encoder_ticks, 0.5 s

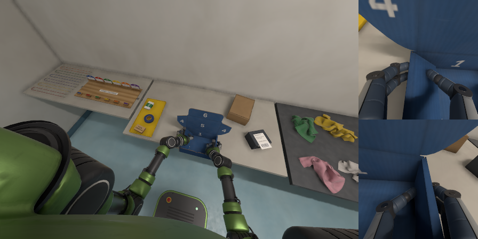R joints -12 -11 92 35 -37 56, 549 -128 830, 80 -18 -57, -1 -96 28, 4, tips 0 -10 145, 12 14 147, -12 8 146. L joints -11 -10 96 47 -46 59, 555 92 862, 75 0 -67, -2 -100 -2, 30, tips 0 24 142, 12 -24 145, -12 -23 145. Torso joints 703. Base. Head 15 55. Camera 101 20 1698, 55 15 -82, 26 -97 0
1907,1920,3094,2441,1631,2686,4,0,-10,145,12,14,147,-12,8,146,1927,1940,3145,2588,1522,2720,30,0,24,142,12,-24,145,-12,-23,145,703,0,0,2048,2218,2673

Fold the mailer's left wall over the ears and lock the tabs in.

1907,1919,3088,2461,1641,2660,0,0,9,134,12,-8,136,-12,-12,135,1861,1953,3130,2382,1542,2821,29,0,29,145,12,-18,145,-12,-19,145,702,0,0,2048,2220,2674
